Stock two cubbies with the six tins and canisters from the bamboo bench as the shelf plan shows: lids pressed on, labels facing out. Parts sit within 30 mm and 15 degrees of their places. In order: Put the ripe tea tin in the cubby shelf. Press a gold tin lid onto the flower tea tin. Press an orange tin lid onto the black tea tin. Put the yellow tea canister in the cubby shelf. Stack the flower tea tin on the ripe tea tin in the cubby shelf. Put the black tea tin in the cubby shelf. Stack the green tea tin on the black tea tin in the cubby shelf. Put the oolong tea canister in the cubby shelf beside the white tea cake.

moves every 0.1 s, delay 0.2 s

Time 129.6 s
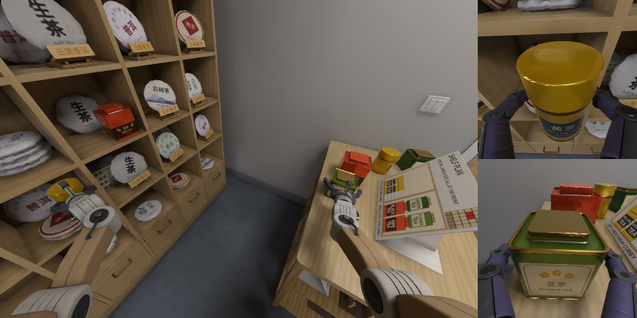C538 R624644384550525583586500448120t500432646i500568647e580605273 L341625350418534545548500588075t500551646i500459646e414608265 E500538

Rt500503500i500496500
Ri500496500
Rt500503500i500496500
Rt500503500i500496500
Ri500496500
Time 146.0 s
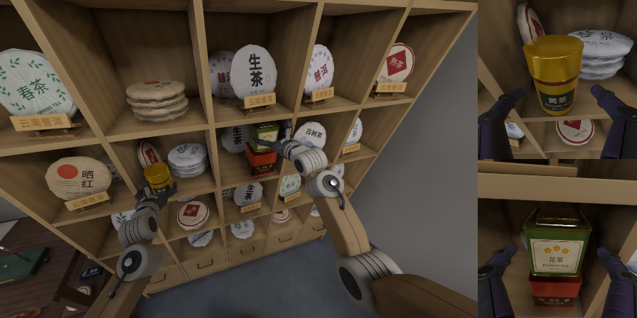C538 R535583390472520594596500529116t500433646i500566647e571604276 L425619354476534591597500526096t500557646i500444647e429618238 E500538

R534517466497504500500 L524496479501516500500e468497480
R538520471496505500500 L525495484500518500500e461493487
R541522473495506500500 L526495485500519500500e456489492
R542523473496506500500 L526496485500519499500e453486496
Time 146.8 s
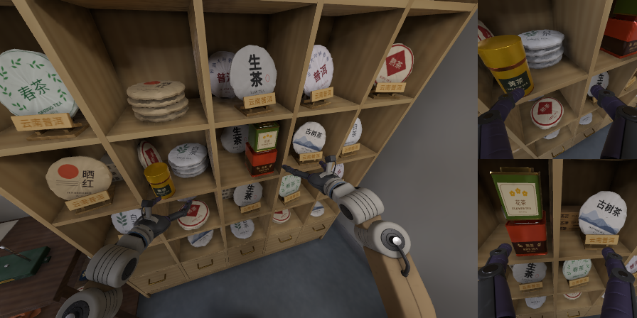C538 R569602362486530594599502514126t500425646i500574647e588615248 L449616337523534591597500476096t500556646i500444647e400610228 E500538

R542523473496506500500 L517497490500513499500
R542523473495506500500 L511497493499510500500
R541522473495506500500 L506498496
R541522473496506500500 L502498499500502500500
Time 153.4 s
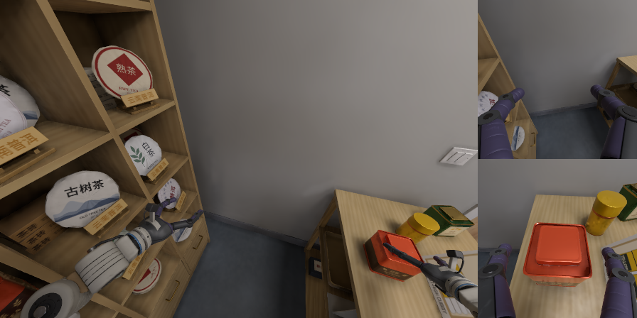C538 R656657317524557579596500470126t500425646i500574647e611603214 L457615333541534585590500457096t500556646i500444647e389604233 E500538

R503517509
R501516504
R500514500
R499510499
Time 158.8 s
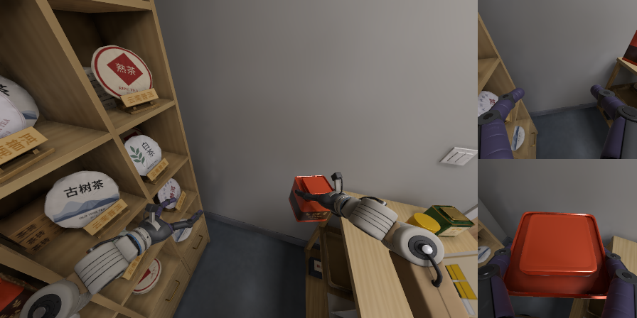C538 R567614353493558581600500509114t500435647i500565647e589612256 L457615333541534585590500457096t500556646i500444647e389604232 E500538

R461482512501494501500
R470486509501495501500
R482491505
R490493502500499500500
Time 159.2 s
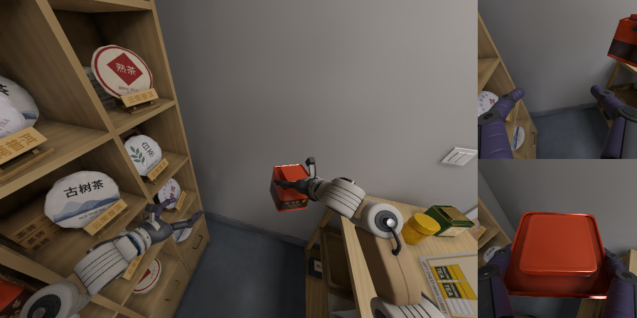C538 R547606360486558581598500517114t500435647i500565647e582609266 L457615333541534585590500457096t500556646i500444647e389604232 E500538

R497496500500499500500
hold
hold
hold
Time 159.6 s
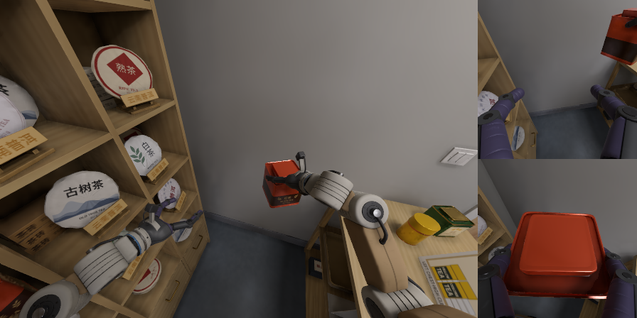C538 R544605361485558580598500519114t500435647i500565647e580609269 L457615333541534585590500457096t500556646i500444647e389604232 E500538

R501498498
R502499498
hold
R502498498
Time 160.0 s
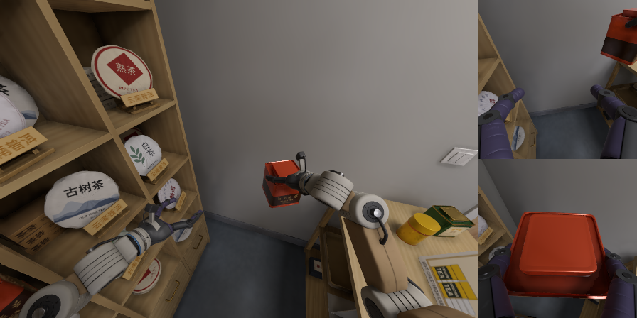C538 R545605361485558580598500519114t500435647i500565647e580609268 L457615333541534585590500457096t500556646i500444647e389604232 E500538

hold
hold
hold
B494502506
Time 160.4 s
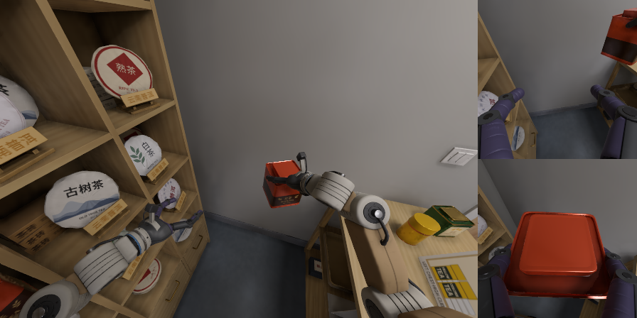C538 R545605360485558580598500519114t500435647i500565647e580609268 L457615333541534585590500457096t500556646i500444647e389604232 E500538

B484506518
B472511531
B462514542
B453517551
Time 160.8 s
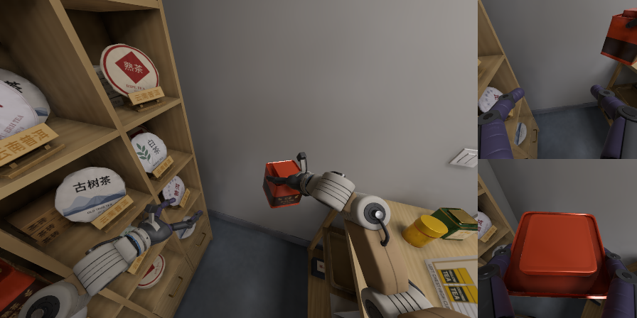C538 R544606359485558580598500519114t500435647i500565647e578609265 L456615331541535585590500457096t500556646i500444647e388604228 E500538

B445520559
B442520563
B441520565
B440521565
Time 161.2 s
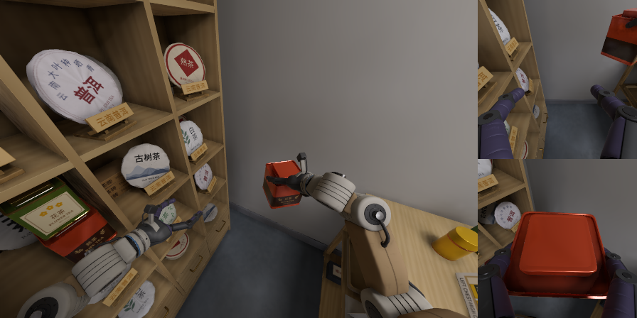C538 R545605360485558580598499519114t500435647i500565647e582609269 L457615332541534585590500457096t500556646i500444647e391604237 E500538

B445520560
B451518553
B460515544
B470511533
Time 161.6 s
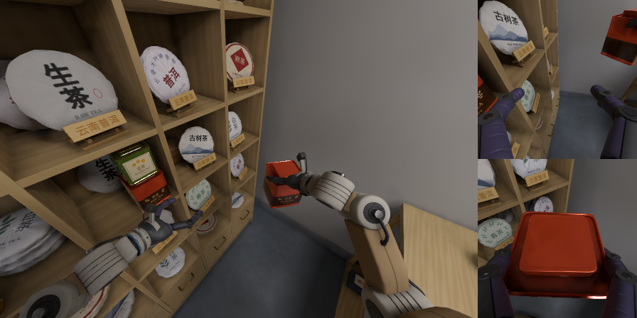C538 R545605361485558580598499518114t500435647i500565647e582609270 L457615334541534585590500457096t500556646i500444647e391604237 E500538

B480507522
hold
hold
hold
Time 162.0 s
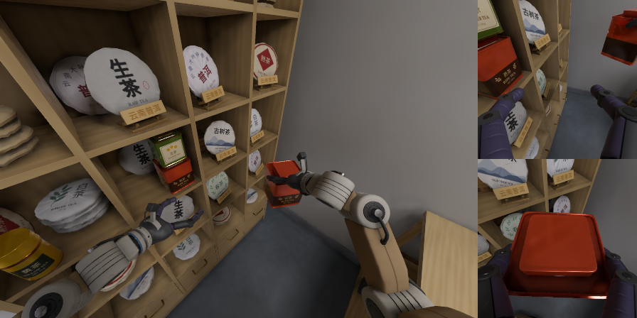C538 R545605361485557580598500518114t500435647i500565647e580609270 L457615334541534585590500457096t500556646i500444647e390604234 E500538

hold
hold
hold
hold
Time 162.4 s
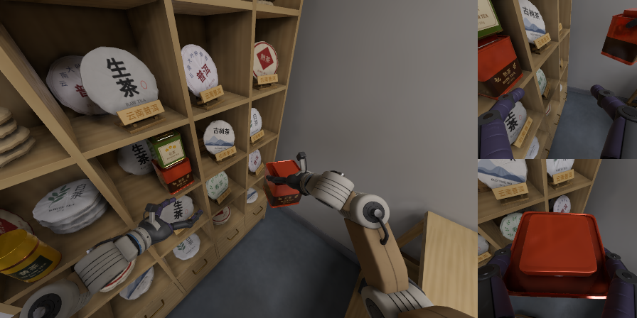C538 R545605360485558580598500519114t500435647i500565647e580609268 L457615333541534585590500457096t500556646i500444647e389604231 E500538

hold
hold
B499501504
B496505514
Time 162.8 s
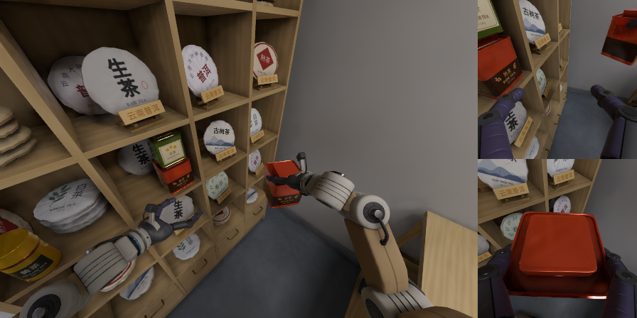C538 R545605361485558580598500519114t500435647i500565647e580609268 L457615333541534585590500457096t500556646i500444647e389604232 E500538

B492510527
B488515539
B484519550
B481523560
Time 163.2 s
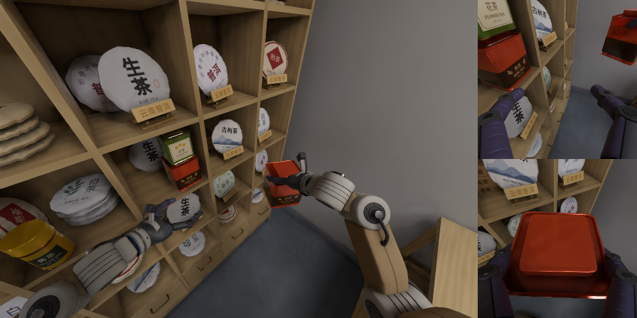C538 R544605360485558580598500519114t500435647i500565647e581609266 L456615332541534585590500457096t500556646i500444647e389604234 E500538

B480525567
B477527573
B476527574
B477527575
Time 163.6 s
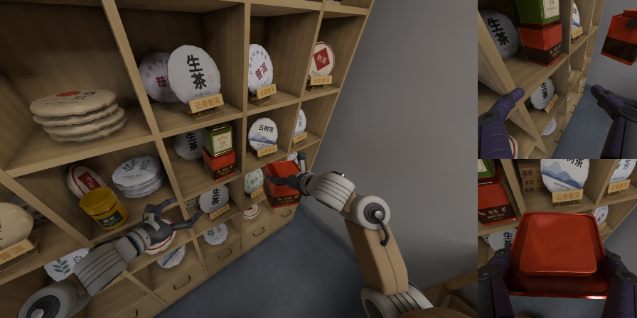C538 R545605360485558580598500519114t500435647i500565647e582609266 L457615332541534585590500457096t500556646i500444647e391604235 E500538

B478526572
B479524566
B482521557
B486518547
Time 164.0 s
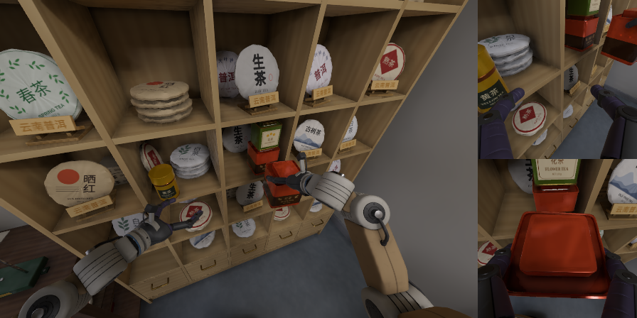C538 R545605360485558580598499519114t500435647i500565647e583609267 L457615333541534585590500457096t500556646i500444647e391604235 E500538

B489514537
B493508522
B497504509
hold
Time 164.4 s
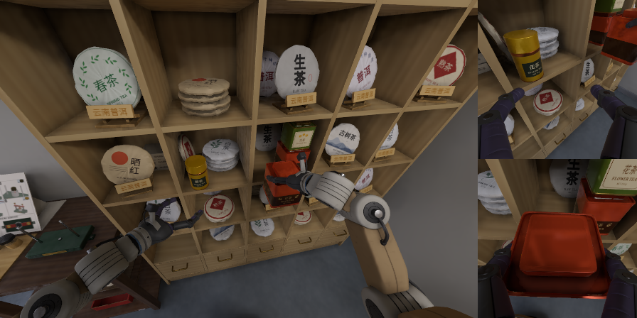C538 R545605361485558580598499518114t500435647i500565647e581609269 L457615333541534585590500457096t500556646i500444647e391604233 E500538

hold
Rt500529502i500449498
hold
hold
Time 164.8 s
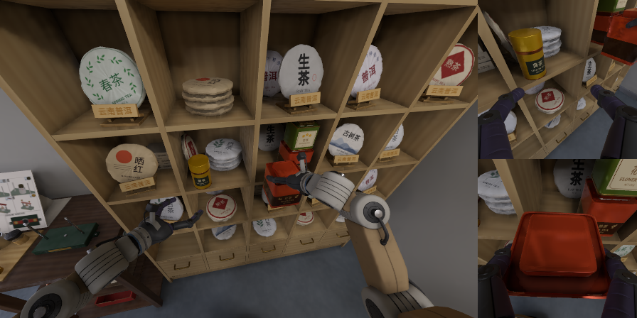C538 R545605360485558580598500519114t500435647i500565647e580609268 L457615333541534585590500457096t500556646i500444647e389604231 E500538

hold
hold
R501498502
R500497506
